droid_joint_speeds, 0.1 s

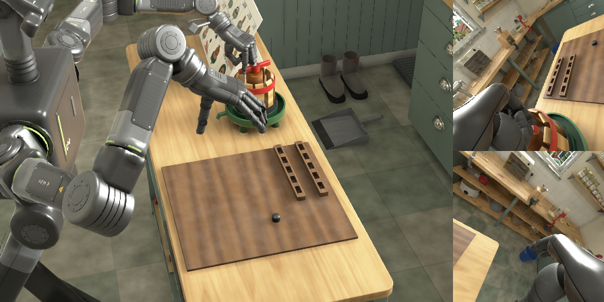R joints 111 44 -63 101 -102 104 -134, 457 -205 514, 7 -5 -100, 99 9 7, 96, tips 15 -12 123, 21 106 124, 4 106 125, -13 107 122, -28 104 102. L joints 59 85 -65 81 124 -48 -51, 464 503 199, 15 -10 -98, -84 51 -18, 0, tips 21 -44 80, 17 -47 124, 6 -44 74, -10 -40 66, -23 -39 60. Torso joints 383. Base. Camera 523 -1361 1357, -5 79 -62, 100 4 -4

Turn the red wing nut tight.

[0.00, 0.01, 0.00, 0.01, 0.00, 0.00, 0.00, 0.00, 0.000, 0.000, 0.000, 0.000, 0.000, 0.000, 0.000, 0.000, 0.000, 0.000, 0.000, 0.000, 0.000, 0.000, 0.000, 0.10, 0.04, 0.07, 0.10, -0.14, -0.10, 0.20, 1.00, 0.000, 0.000, 0.000, 0.000, 0.000, 0.000, 0.000, 0.000, 0.000, 0.000, 0.000, 0.000, 0.000, 0.000, 0.000, 0.000, 0.000, 0.000, 0.00]
